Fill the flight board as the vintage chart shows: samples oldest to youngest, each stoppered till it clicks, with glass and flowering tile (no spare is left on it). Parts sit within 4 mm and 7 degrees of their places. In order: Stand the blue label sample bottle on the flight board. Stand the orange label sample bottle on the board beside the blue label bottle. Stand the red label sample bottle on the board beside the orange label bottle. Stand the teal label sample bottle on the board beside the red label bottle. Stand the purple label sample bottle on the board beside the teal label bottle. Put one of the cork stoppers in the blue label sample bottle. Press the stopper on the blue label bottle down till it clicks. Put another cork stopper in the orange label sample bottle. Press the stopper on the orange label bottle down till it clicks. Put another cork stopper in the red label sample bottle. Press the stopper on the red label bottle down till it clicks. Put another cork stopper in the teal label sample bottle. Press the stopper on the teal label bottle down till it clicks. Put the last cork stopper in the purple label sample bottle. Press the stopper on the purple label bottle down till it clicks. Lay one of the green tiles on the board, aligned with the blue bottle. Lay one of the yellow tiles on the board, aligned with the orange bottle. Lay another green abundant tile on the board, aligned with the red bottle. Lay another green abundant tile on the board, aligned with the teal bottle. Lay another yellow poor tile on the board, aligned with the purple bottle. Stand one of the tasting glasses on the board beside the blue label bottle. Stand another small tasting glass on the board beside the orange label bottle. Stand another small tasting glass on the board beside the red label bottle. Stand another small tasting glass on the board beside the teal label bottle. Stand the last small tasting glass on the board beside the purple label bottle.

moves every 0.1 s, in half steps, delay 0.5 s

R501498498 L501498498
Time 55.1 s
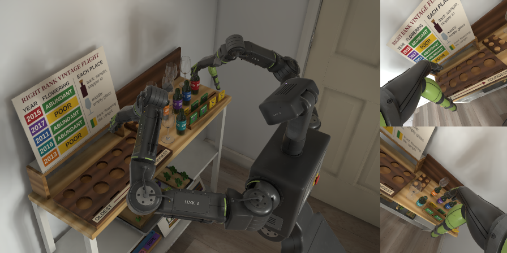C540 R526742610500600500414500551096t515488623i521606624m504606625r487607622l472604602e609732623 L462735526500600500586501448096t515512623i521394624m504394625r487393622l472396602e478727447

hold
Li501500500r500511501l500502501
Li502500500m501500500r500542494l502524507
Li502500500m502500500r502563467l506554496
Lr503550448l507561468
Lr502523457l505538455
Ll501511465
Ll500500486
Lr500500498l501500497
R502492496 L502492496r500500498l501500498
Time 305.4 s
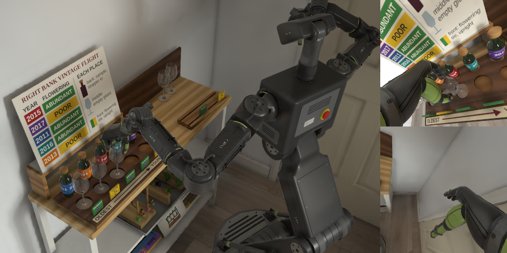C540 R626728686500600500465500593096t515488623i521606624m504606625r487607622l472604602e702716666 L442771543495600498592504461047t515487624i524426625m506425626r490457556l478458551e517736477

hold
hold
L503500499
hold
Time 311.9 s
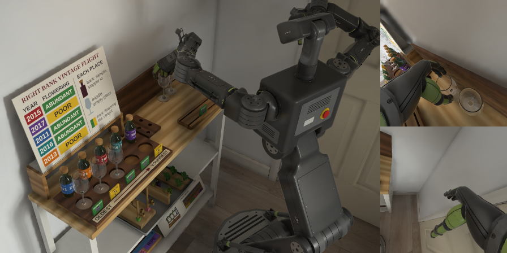C540 R627728687500600500465500594096t515488623i521606624m504606625r487607622l472604602e702716666 L482775674486596524589502545056t515490625i524419625m506419625r490460566l478461560e507720598

L499498497t500493499i499502499m500502499r500499499l501500499
Lt501488499i499504499m500505499r500500497l501500497
Lt501487499i499505499m500506499
Li499507500m500507499r500500497l501500497
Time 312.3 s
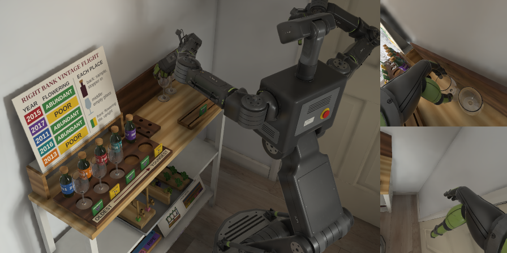C540 R627728687500600500465500593096t515488623i521606624m504606625r487607622l472604602e702716666 L482775674486596524589502545049t515488625i524424626m506423625r490460566l478461560e507720598

Lr500500497l501500498
L500496496i499507499l501499498
L499484491r500500497l500500498
L496472483
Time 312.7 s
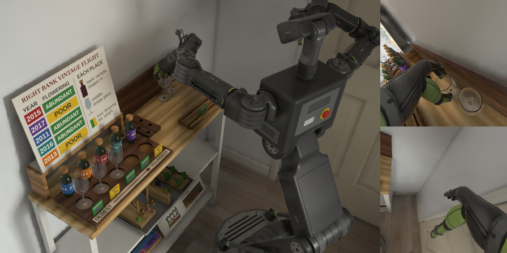C540 R627728687500600500465500594096t515488623i521606624m504606625r487607622l472604602e702716666 L482775674486596524589502545048t515486624i524424625m506423625r490460564l479461557e507720598

L491468464499502502500t501487498r500499497l500500498
L489472443499504502500
L483470421499506502500e449470431
L482470410500508500500i500506499r500499498l500499499
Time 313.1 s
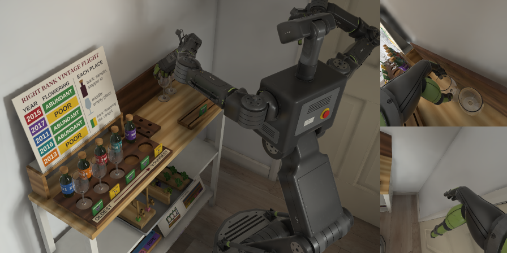C540 R627728687500600500465500594096t515488623i521606624m504606625r487607622l472604602e702716666 L482774674486596524589502545047t515487625i523425626m506424625r490460561l479460555e507719597

L483468402499508502500
L486468399497510501500
L487468397497512503500r500499499l500499499
L488468395497512503500
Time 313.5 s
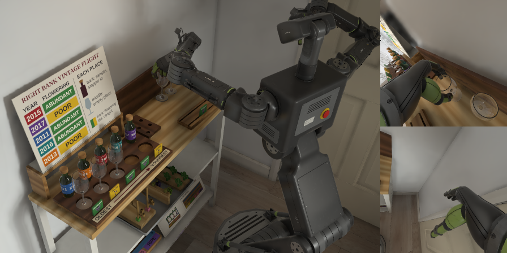C540 R627729687500600500465500594096t515488623i521606624m504606625r487607622l472604602e702716666 L480768663485596524590503543047t515487624i523425625m506424625r490459558l479460553e498714587

L490468394497514503500e477488390
L493470397498514504500e486490390
L493470397498514504500e494498387
L494470396497514503500e501506383
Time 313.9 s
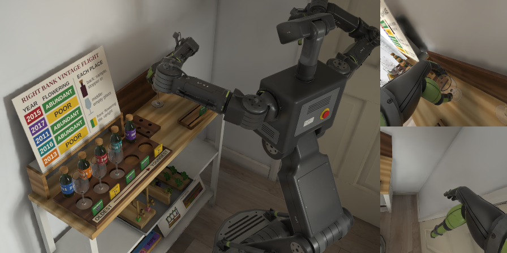C540 R627728687500600500465500593096t515488623i521606624m504606625r487607622l472604602e702717666 L476761641485596524593506536047t515486624i524425625m506424625r490458556l478459552e488710565

L494468396497514503500
L492470397497514503500
L489474398497514503500
L485482396498512504500
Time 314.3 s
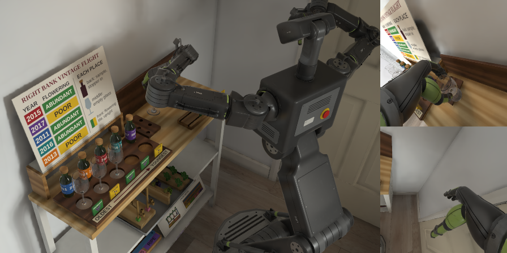C540 R626728687500600500465500594096t515488623i521606624m504606625r487607622l472604602e702716666 L475755619484596525596509526047t515486624i524425625m506424625r490458556l478458551e484709540

L480498398498512504500
L476518403498510504500
L470534411498508504500
L464544420498508504500e574558418
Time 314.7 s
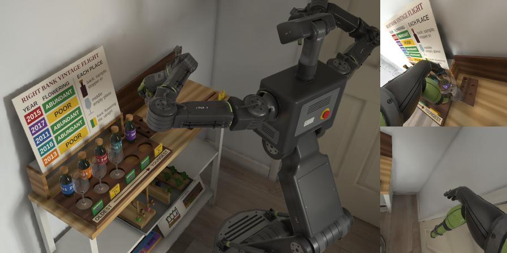C540 R626728687500600500465500593096t515488623i521606624m504606625r487607622l472604602e702716666 L472749596484596524598512515047t515486624i524425625m506424625r490458556l478458551e488714514

L463544432
L464540446499504502500
L471534460
L480526474
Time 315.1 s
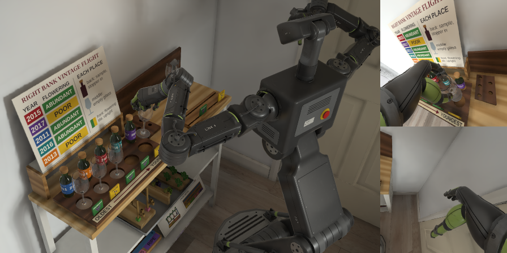C540 R626728686500600500464500593096t515488623i521606624m504606625r487607622l472604602e702716666 L467752576484595525599515507047t515486624i524425625m506424625r490458556l478458551e502727490

L490522487
L497518497
L502510501
hold
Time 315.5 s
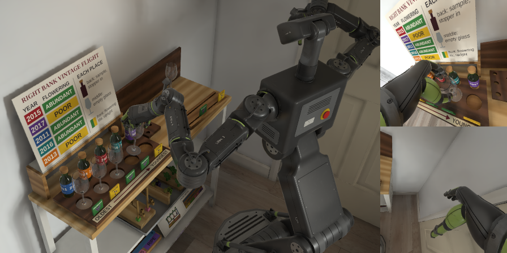C540 R626728686500600500465500593096t515488623i521606624m504606625r487607622l472604602e702716666 L459762563483595525599516503047t515486624i524425625m506424625r490458556l478458551e514734479

hold
hold
L500498500
hold
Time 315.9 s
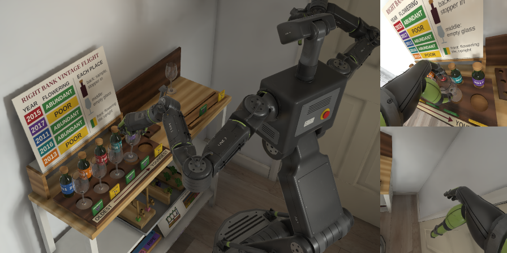C540 R626728686500600500465500594096t515488623i521606624m504606625r487607622l472604602e702716666 L458766562483595525599516504047t515486624i524425625m506424625r490458556l478458551e515735478

L500500500
L501502498497500501500
L502502496
L503502499
L503506499
L502506501
L504504500
L510502502
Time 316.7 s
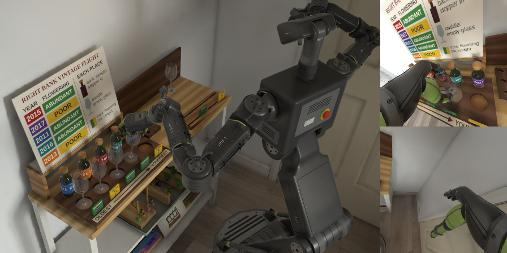C540 R626728686500600500465500594096t515488623i521606624m504606625r487607622l472604602e702716666 L458766562483596524598517504047t515486624i524425625m506424625r490458556l478458551e515734478

L512500503
L508502501498500499500
L502504501
L496504500500500496500
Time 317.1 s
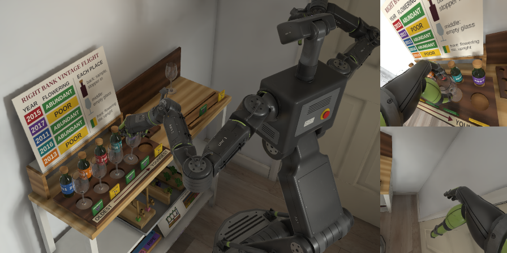C540 R626728686500600500465500594096t515488623i521606624m504606625r487607622l472604602e702716666 L458768561483596524598517504047t515486624i524425625m506424625r490458556l478458551e516734478

L490502498501500492500e497506501
L488500497503500493500
L490500498503500493500
L490500498501500492500
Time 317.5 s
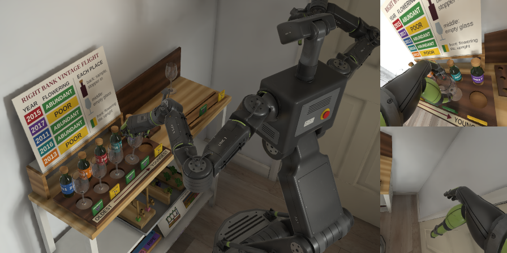C540 R626728686500600500465500594096t515488623i521606624m504606625r487607622l472604602e702716666 L460769562483596523599517503047t515486624i524425625m507424625r490458556l478458551e516734478

L490502498500502494500
L488502497500500494500
L488500497501500492500
L490500498503500493500
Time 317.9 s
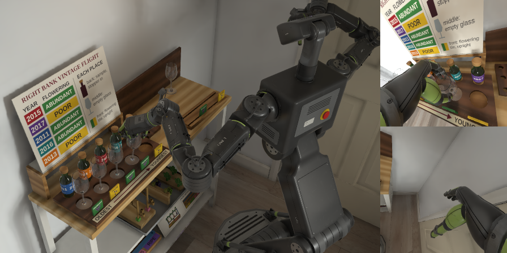C540 R626728686500600500465500594096t515488623i521606624m504606625r487607622l472604602e702717666 L458770561488596524599512504047t515486624i524425625m507424625r490458556l478458551e515735478

L490502498502500494500
hold
hold
hold
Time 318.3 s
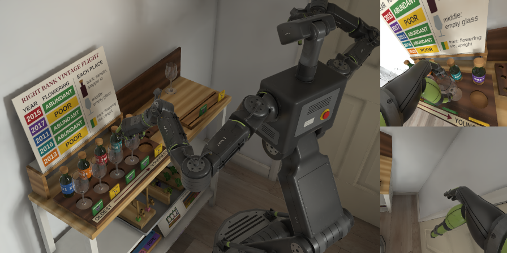C540 R626728686500600500465500593096t515488623i521606624m504606625r487607622l472604602e702717666 L455771561493597525600506503047t515486624i524425625m507424625r490458556l478458551e514734479

hold
hold
L502500501
L501500503
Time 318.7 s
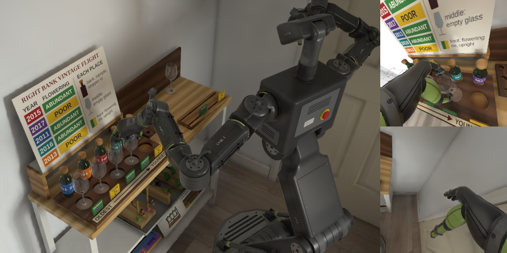C540 R626728686500600500465500593096t515488623i521606624m504606625r487607622l472604602e702717666 L454771561497596526600503503047t515486624i524425625m507424625r490458556l478458551e514734479

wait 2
L502498501t501490499i499505499r499499500
Lt500496500i500502500m500502500r500499500
Lt500501500i500499500m500499500r500501500
L500494500t500503500i500497500m500497500r500501500
L500480500t500504500i500495500m500495500
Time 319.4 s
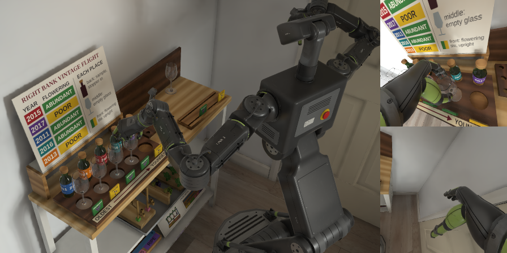C540 R626728686500600500465500594096t515488623i521606624m504606625r487607622l472604602e702717666 L454771561496596526600503503047t515487624i524425625m507424625r490458556l478458551e513734479

L502464501t500506500i500491500m500492500r500500503l500501503
L507452503t500503500i500493500m500494500r500501503
L514450508500502500500t500503500i499494500m500495500r500501507l501502506
L531456520500506500500t500502500i499496500m500496500l500501503
L550466532497508501500r500500503l500500503e487500510
L563474546497514503500r500500502l500500502e480498517
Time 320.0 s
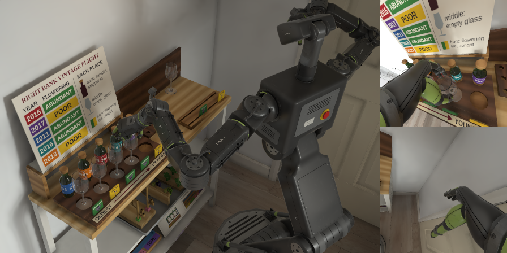C540 R626728686500600500465500594096t515488623i521606624m504606625r487607622l472604602e702717666 L454768561496596526600503503055t515490624i524421626m507420626r490458556l478458551e513734480

L569476562496520505500r500500502
L568480574493526506500r500500502
L561482582494530508500r500500502l501500501
L548488583494534508500
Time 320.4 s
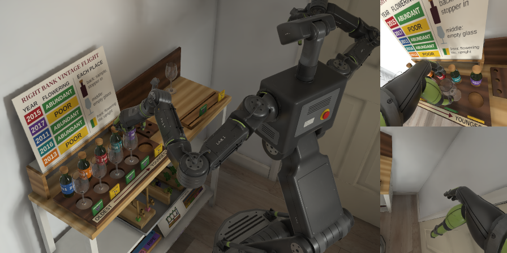C540 R626728686500600500465500593096t515488623i521606624m504606625r487607622l472604602e702716666 L459759564497596526600503501066t515494624i523413626m507413626r490460563l478460556e511733481

L533490581494534508500
L524490577492534508500l500501501
L516490574494534508500
L512492575494534508500
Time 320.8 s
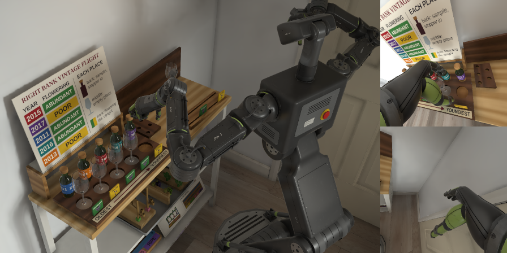C540 R627728686500600500465500594096t515488623i521606624m504606625r487607622l472604602e702717666 L473754577496597523598508484068t515495624i523412626m507412626r490460565l478460558e502728489

L508494573494534508500e475470555
L505494570493534510500
L504494569493534510500
L504496569494536508500
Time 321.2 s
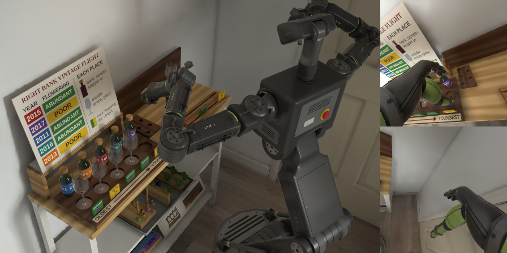C540 R626728686500600500465500594096t515488623i521606624m504606625r487607622l472604602e702717666 L480752595495598518591512459068t515495624i523412626m507412626r490460566l479461560e494721501

L502496568496536509500
L501498565496534509500
L502498566494532508500
L502496566493532510500
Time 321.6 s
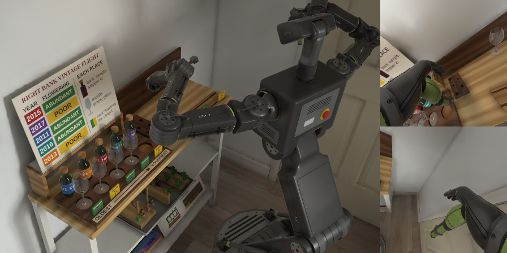C540 R626728687500600500465500593096t515488623i521606624m504606625r487607622l472604602e702716666 L482751611492599514576515437068t515495624i523412626m507412626r490460566l479461560e488715514

L502498566493534510500e495480559
L504500569494534508500
L504500569496534509500
L505502570496534509500
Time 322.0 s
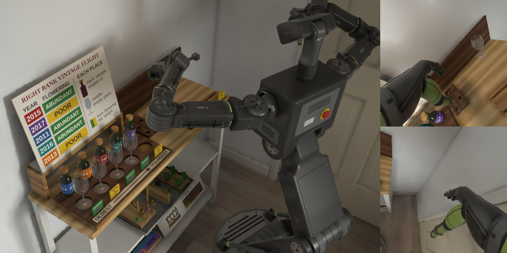C540 R626728687500600500465500594096t515488623i521606624m504606625r487607622l472604602e702716666 L482751626489599512556516418068t515495624i523412626m507412626r490460566l479461560e485711526

L506502572494534508500
L508504573493534510500
L511506576495534511500
L514508580494534508500
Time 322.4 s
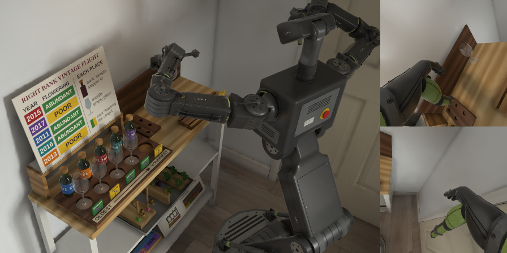C540 R626728687500600500465500594096t515488623i521606624m504606625r487607622l472604602e702716666 L482752641485598509532514406068t515495624i523412626m507412626r490460566l479461560e485708539

L516510585494534508500e524504593
L521512589495534511500
L525516591496530509500
L523520579497524507500
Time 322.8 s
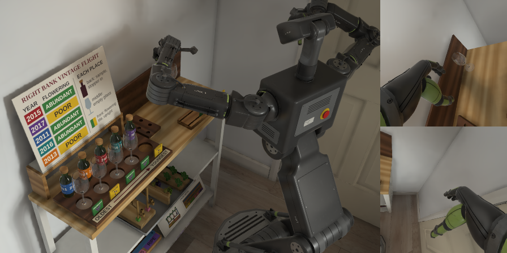C540 R626728687500600500465500594096t515488623i521606624m504606625r487607622l472604602e702716666 L484753658481598509506510401068t515495624i523412626m507412626r490460566l479461560e486708555

L518522566498518506500
L513524542498510504500
L506526522501504503500
L501516507502502501500
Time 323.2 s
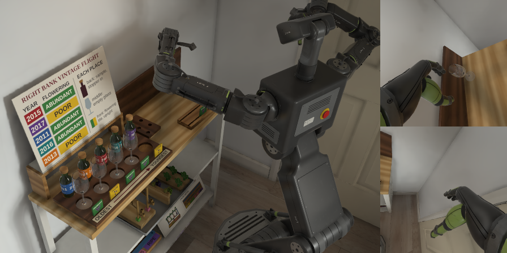C540 R626728687500600500465500594096t515488623i521606624m504606625r487607622l472604602e702716666 L488756677477597509480505402068t515495624i523412626m507412626r490460566l479461560e493710576

hold
hold
hold
hold
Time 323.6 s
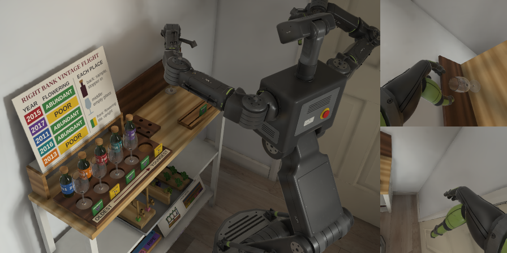C540 R627729687500600500465500594096t515488623i521606624m504606625r487607622l472604602e702716666 L491761690475596509470501405068t515495624i523412626m507412626r490460566l479461560e499715588

hold
hold
L498496495
hold
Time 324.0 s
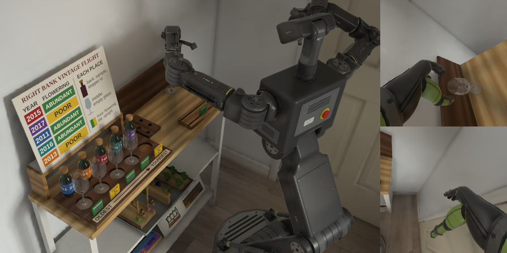C540 R627728687500600500465500593096t515488623i521606624m504606625r487607622l472604602e702716666 L491763691475596510469502405068t515495624i523412626m507412626r490460566l479461560e499716589

hold
hold
L502508496
L502520496
L500534496
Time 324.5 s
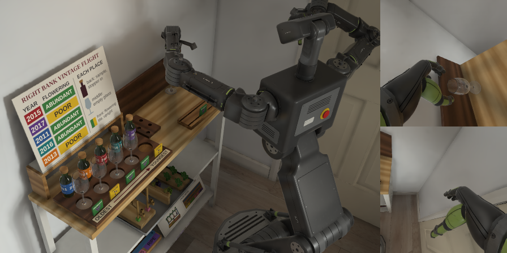C540 R627728687500600500465500594096t515488623i521606624m504606625r487607622l472604602e702716666 L491762691475596510469502405068t515495624i523412626m507412626r490460566l479461560e499716588

L500540496t500495500i500504500m500505500e500516500
L500540496e501514503
L499534497i500504500m500505500
L501522498t500496500i500504500m500505500
L500512496t500496500i500504500m500505500
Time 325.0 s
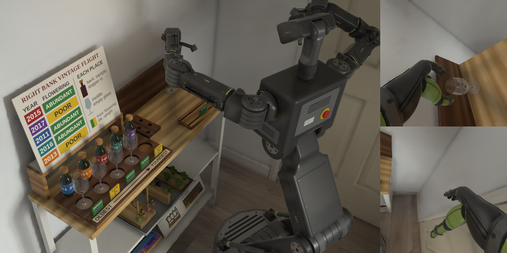C540 R627728687500600500465500594096t515488623i521606624m504606625r487607622l472604602e702716666 L491767691475596510469502405068t515495624i523412626m507412626r490460566l479461560e499718588

Lt500496500i500505500m500505500
Lt500496500i500505500m500506500
Lt500501500i500505500m500506500
Li500505500m500501500
